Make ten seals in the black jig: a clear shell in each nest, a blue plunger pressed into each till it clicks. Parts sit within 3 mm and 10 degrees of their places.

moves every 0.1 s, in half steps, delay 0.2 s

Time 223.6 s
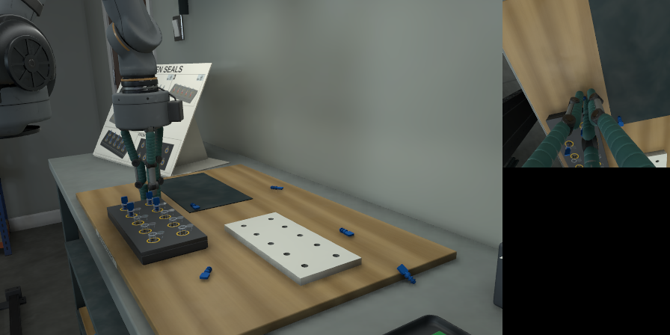C514 R444563443500600499553501585010e434439414

R500466500
R500464500
R498460504498502500500
R496462508498506500500
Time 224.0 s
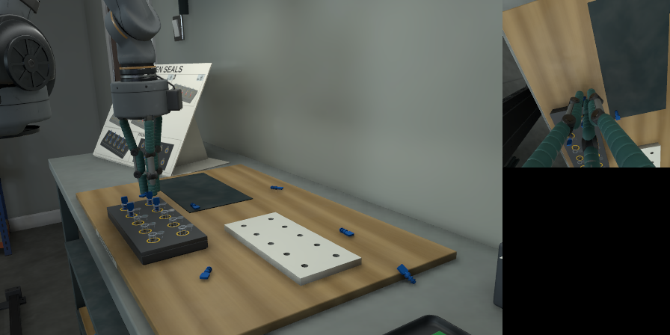C514 R444556443500600499553501585010e432436409

R491490525500514500500
R486520539500518500500
R490536531500514500500
R497540512
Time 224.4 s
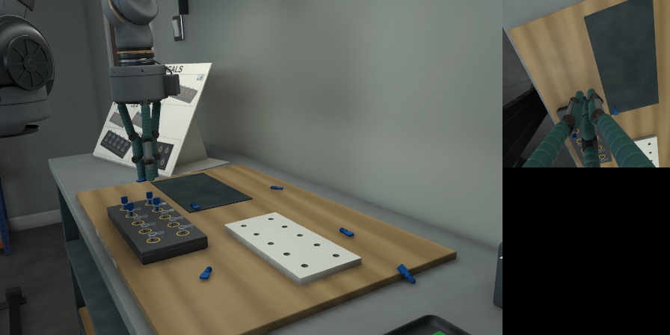C514 R443554448500600499560501580010e430436411

R500534500
R502524496
R500512498
R500504502
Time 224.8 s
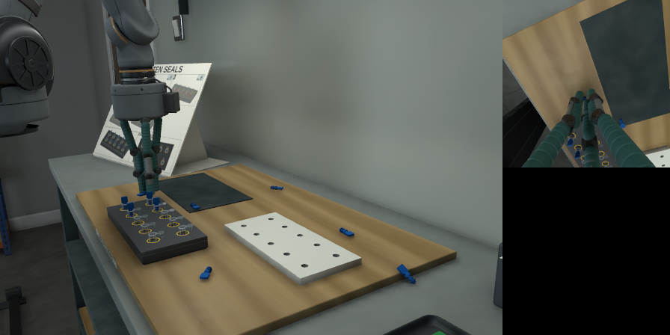C514 R442561449500600499563501578010e432439417

R500500500
hold
R500500500
R500504500
R500508500
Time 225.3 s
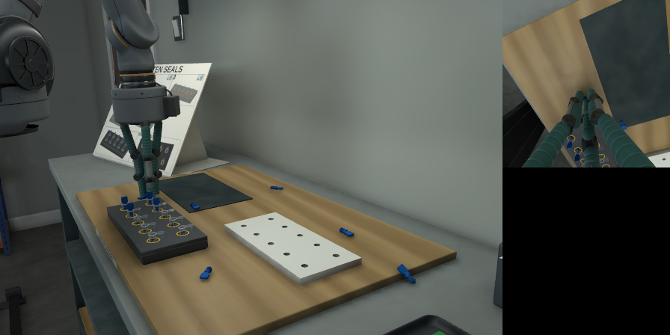C514 R442562449500600499563501578010e432439417

R500508500
R500506500
R500504500
hold
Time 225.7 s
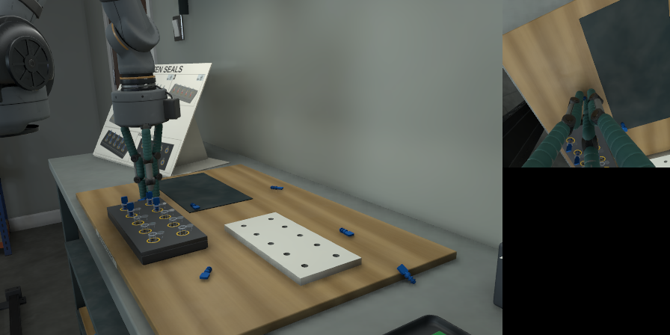C514 R442563449500600499563501578010e432440418

hold
R500500500500500500504
hold
hold
hold
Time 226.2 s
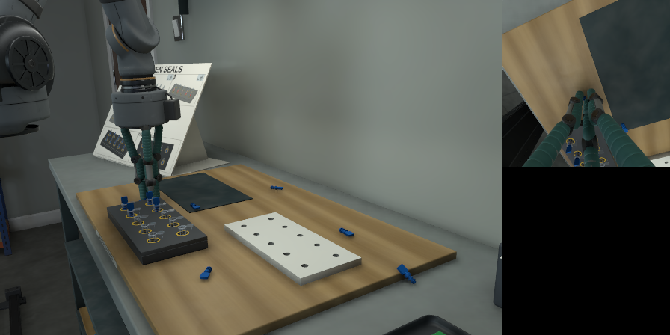C514 R442563449500600499563501578013e432440419

R500496500
R500484500
R500472500
R500464500
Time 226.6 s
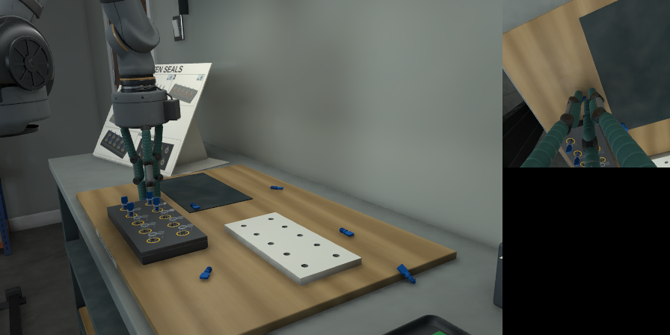C514 R442563449500600499563501578015e432439417

R500462500500496500529
R500458500500482500500
R498458498498464500500
R498472496498436500500
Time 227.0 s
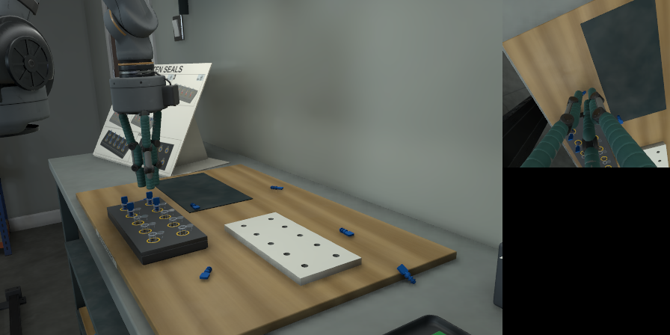C514 R442555449500600500560500580019e430436412

R496490496500414500500
R496498494502402500500
R496500492502398498500
R493500490500396498500
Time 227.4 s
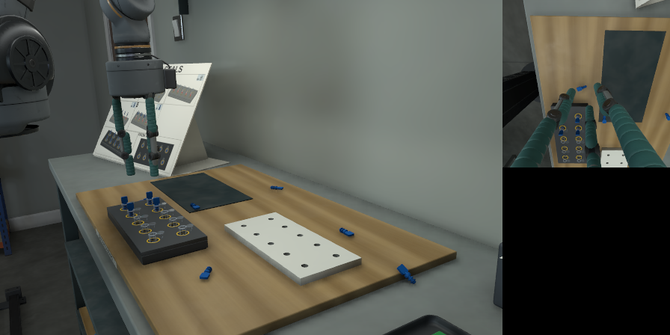C514 R441549449500600500511500599044e429434408

R491500490500398498500
R494500492500398498500
R493500490500398496500
R493500490500396496500
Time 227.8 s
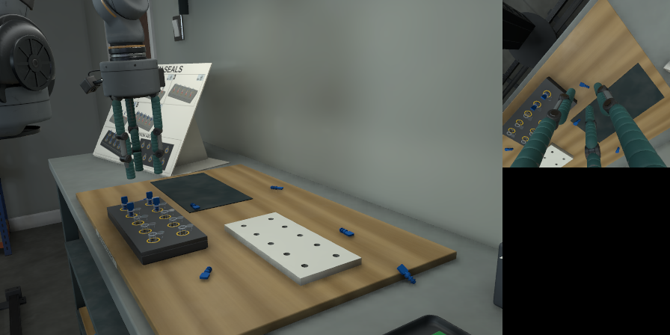C514 R440549447502600501438500578044e429434405

R492498492500396496500
R494498492500398496500
R493500490498398496500
R493500490498398494500
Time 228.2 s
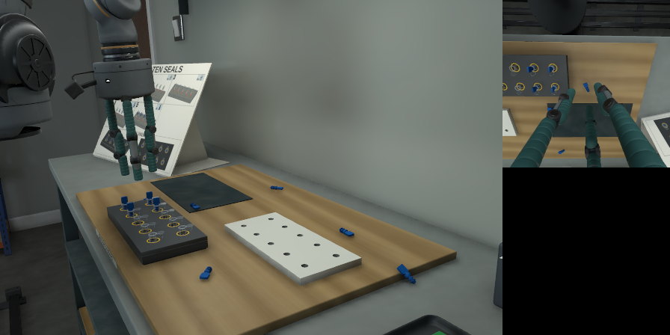C514 R439549445503600503401503510044e428433401

R494502494498400494500
R496510496498416496500
R498518498498436496500
R500528498498462498500
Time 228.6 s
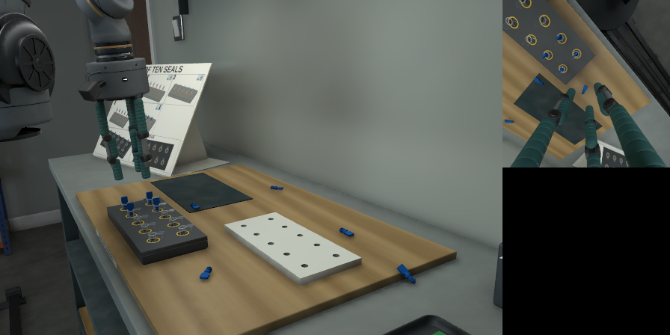C514 R437550443504600505421506439044e428433400

R500534498500486500500
R500534500500496500500
R500526500
R500512500
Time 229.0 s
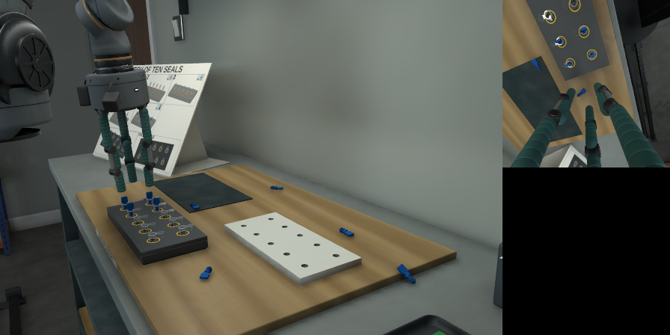C514 R437556443504600504438506422044e429436404

hold
hold
R500502500500500500475
R500508502
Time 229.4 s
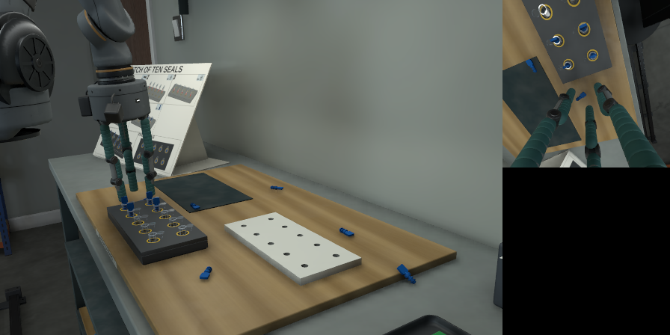C514 R437558443504600504438506422044e429436405

R500512502
R500512500
R500510498
R500510500
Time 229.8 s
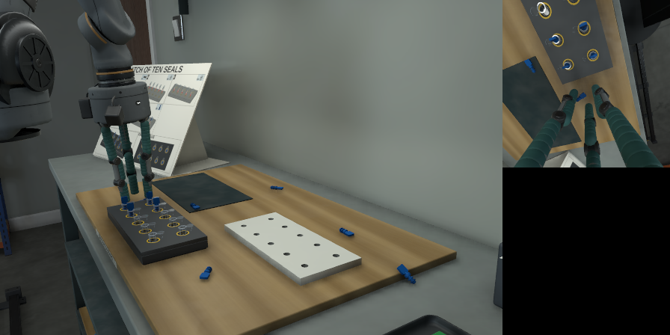C514 R437560443504600504438506422025e429437407

R500510500
R500510500
R500506500
hold
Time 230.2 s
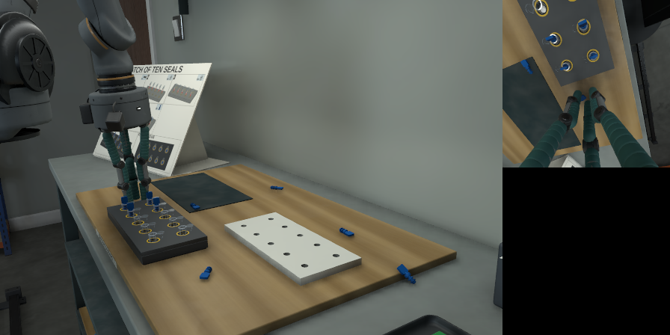C514 R437563443504600504438506422019e430439409

R500500500
R500500500500500500492
hold
hold
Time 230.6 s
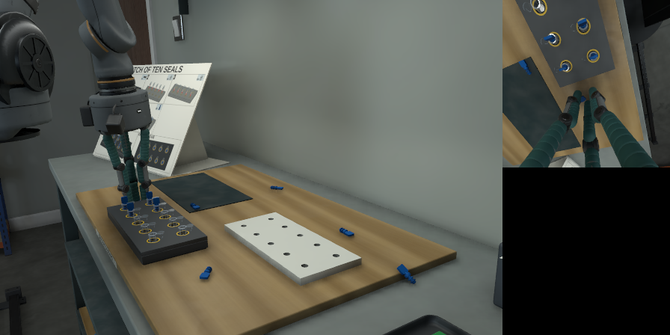C514 R437563443504600504438506422018e430439409

hold
hold
hold
R500486500500500500507
R500472500
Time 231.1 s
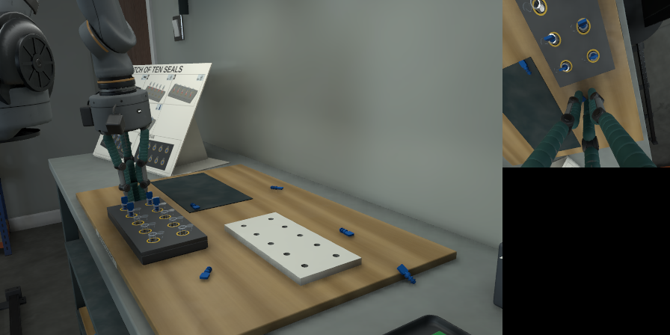C514 R437563443504600504438506422014e430439409

R500466500
R502462498500502500490
R507454490504516506500
R515452477513532511500
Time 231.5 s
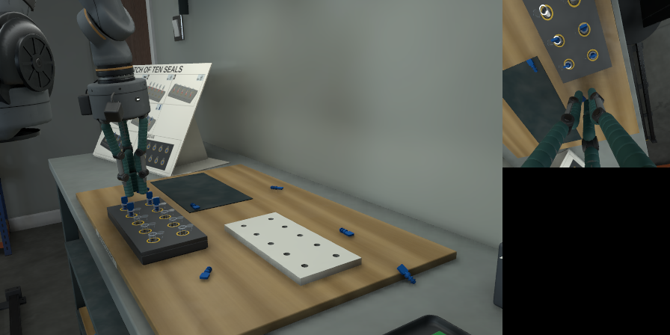C514 R437556443504600505438506422014e429435403

R522466459521546521500
R529482446528556530504
R535490446530554534500
R533492450530548536500
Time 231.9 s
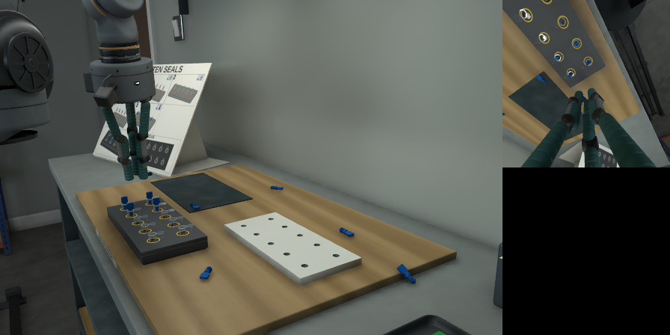C514 R442548435494598519415505447013e434431384

R531494452530544538500
R535494450531546546500
R539492446531548554500
R541492444530548560500
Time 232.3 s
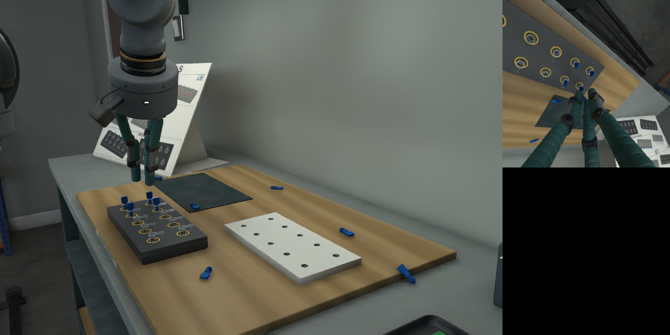C514 R448547424477587544403485480013e444434366

R539494446528544562500
R529498454524540567500
R520498467520534571500
R511498483518530575500
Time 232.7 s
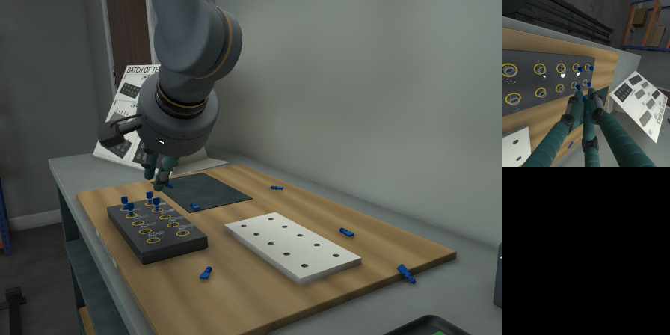C514 R456545413461560570418442504013e464446352

R504500494517524577500
R500500498511520580500
R500502498503516578500
R498512500499510556500
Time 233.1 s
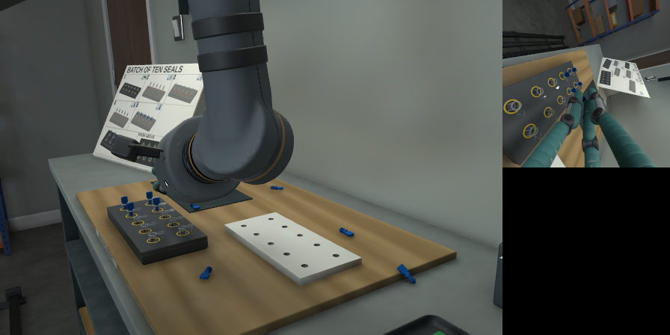C514 R457545410451525584466406508013e482468346

R498522500498506530500
R498524500497502512500
R500520500
R500514500
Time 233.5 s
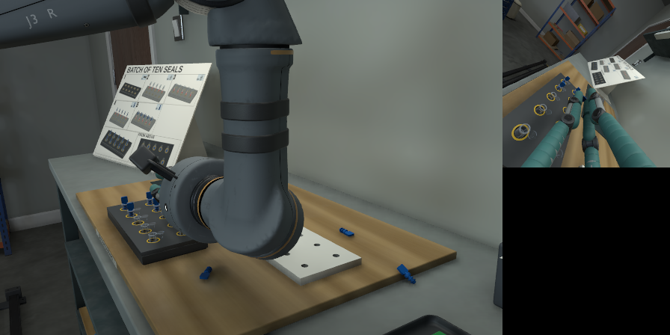C514 R457548410451512586495401511013e488480345

hold
hold
hold
hold
